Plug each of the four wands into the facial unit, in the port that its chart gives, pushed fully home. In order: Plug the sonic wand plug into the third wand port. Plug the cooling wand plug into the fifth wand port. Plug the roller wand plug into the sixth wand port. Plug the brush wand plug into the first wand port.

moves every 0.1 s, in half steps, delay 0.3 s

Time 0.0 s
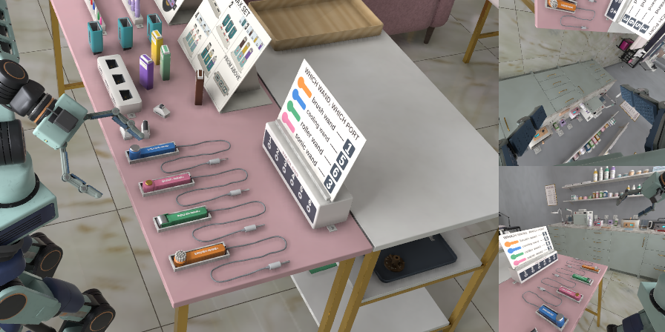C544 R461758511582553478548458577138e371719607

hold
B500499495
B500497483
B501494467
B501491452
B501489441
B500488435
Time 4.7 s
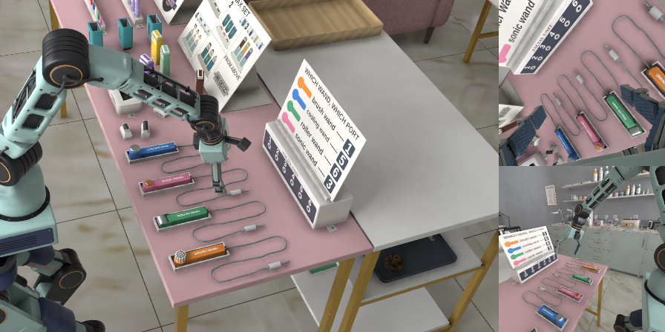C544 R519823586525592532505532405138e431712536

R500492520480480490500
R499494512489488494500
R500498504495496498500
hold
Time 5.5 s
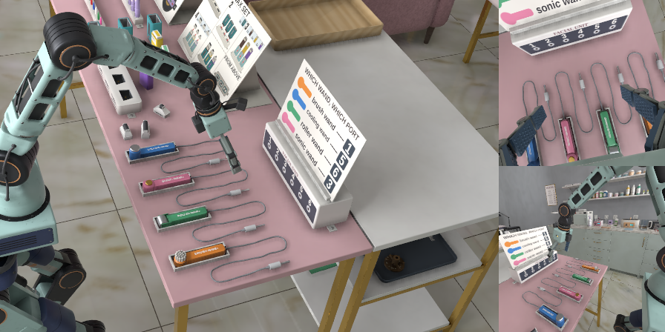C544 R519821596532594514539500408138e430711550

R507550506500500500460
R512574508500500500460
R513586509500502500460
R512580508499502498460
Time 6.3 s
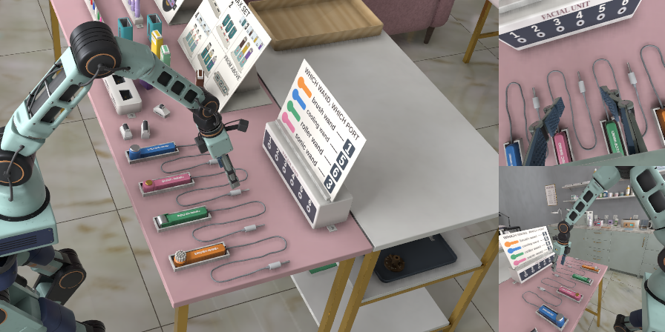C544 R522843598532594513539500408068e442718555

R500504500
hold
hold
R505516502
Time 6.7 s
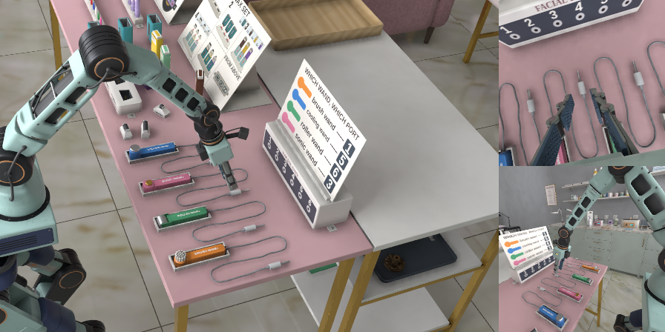C544 R523848599532594514539500408036e446721556

R511532504
R511538506
R511536506499502498500
R509530505
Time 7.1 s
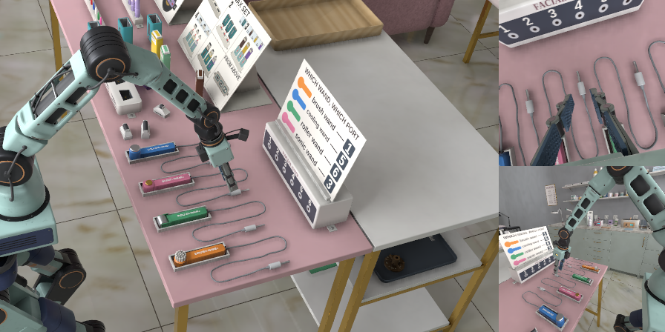C544 R524850599532594514539500408036e447722557

R509524505
R507516501
R503510501
R500504500
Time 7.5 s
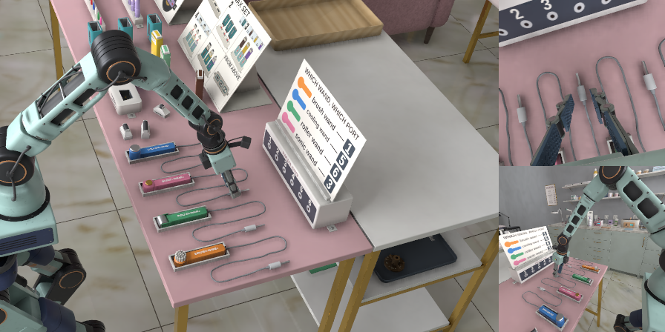C544 R526857600533594513538500407036e452727561

R500502500
R500500500500500500464
R500500500
hold
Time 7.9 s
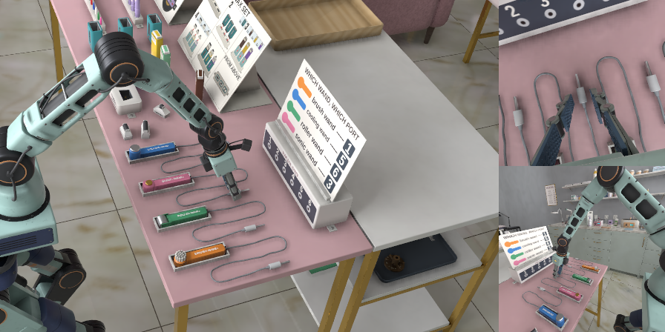C544 R527859600533593513538500407036e453728562

hold
hold
hold
hold
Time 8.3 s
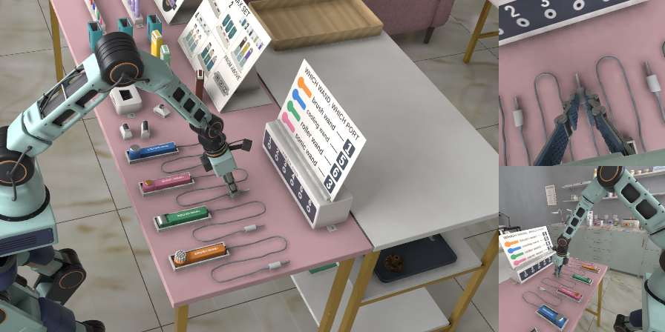C544 R527859600533593513538500407015e453728562

hold
R503480501
R510462507
R532452522e503500483
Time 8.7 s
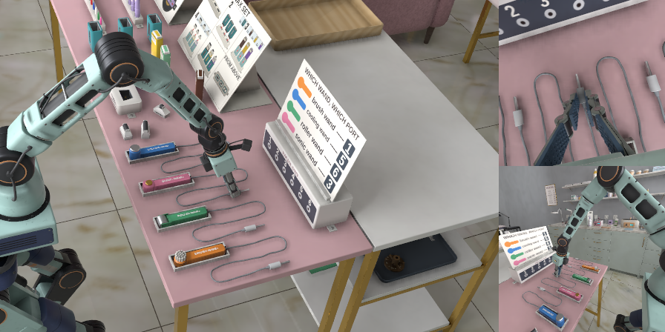C544 R527860600533593513538500407014e453728562

R557458537e519518493
R569474543
R567494544
R559506537
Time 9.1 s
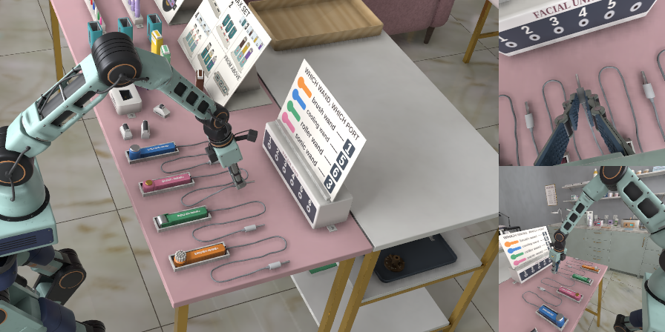C544 R532851604533594513538500407014e452727560

R547510525
R532506516501498497500
R519502509
R510500502
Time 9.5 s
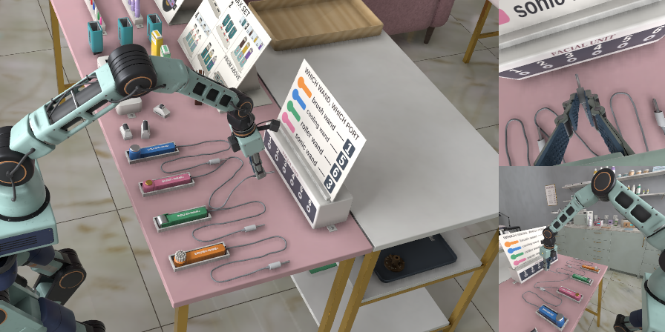C544 R545850612532594513538500407014e460736563

hold
R500500500
hold
hold
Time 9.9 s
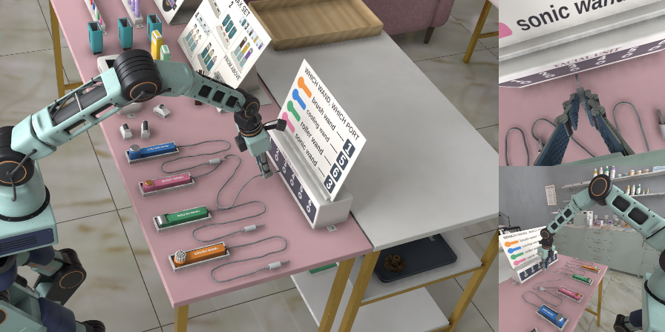C544 R549851614533594514539500408014e463740564

R503500503
R509502505
R511502506
R513500505500502500500
R514500507
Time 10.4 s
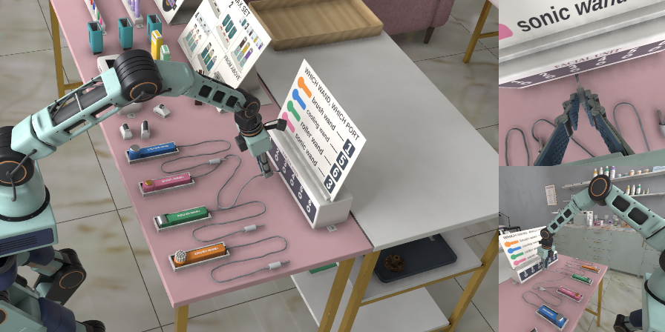C544 R550851614533593514539500408014e463740564

R519500509500500500500
R522500510
R525500511
R531500514
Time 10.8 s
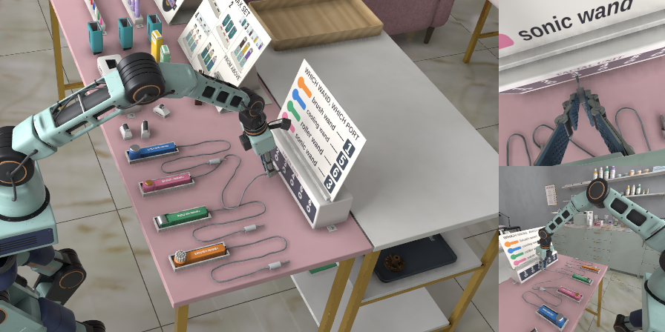C544 R552851615533594513538500407014e465743565

R531500514
R534500515
R536498516
hold
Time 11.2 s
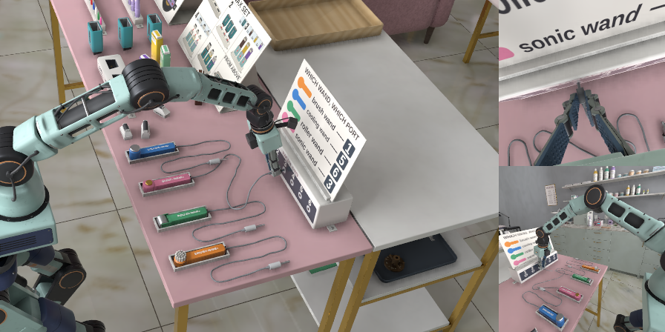C544 R556851617530595512538500407014e467747567

R515500509
R509500505
R503500501
R501500502
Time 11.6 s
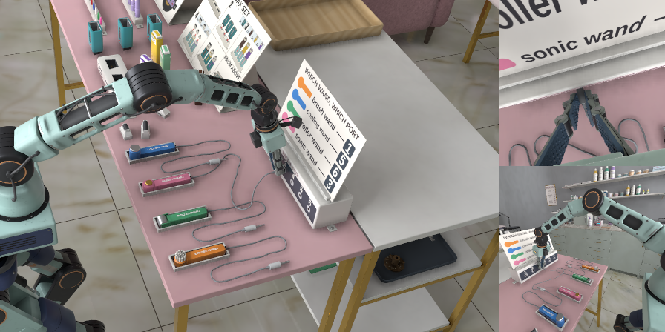C544 R559851618530595512538500407014e469751568

hold
hold
R500500500
R497500499
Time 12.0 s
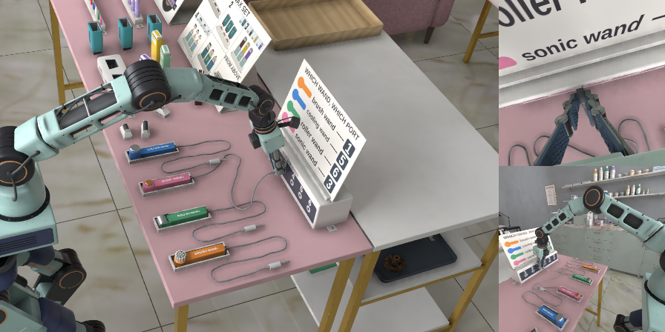C544 R558851618532594513538500407014e468748567

hold
hold
R497500499500500500522
hold
hold
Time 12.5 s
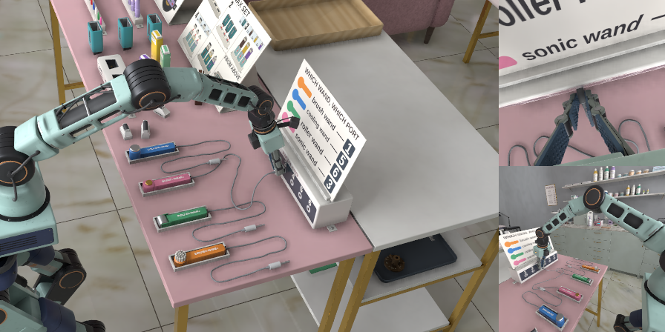C544 R558851617533593513538500407014e468748567

hold
hold
hold
hold
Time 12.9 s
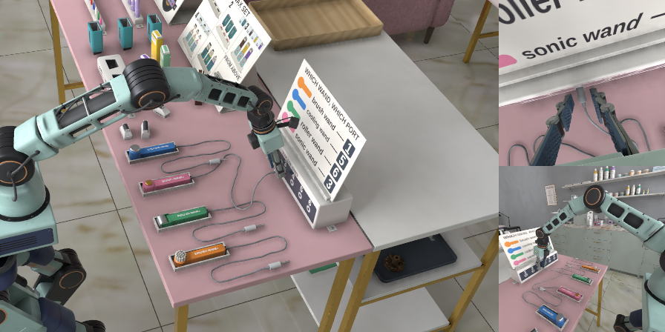C544 R558851617533593513538500407036e467748567

hold
R490480498
R475460498
R444450504
R418456509
R404468516
R395482520
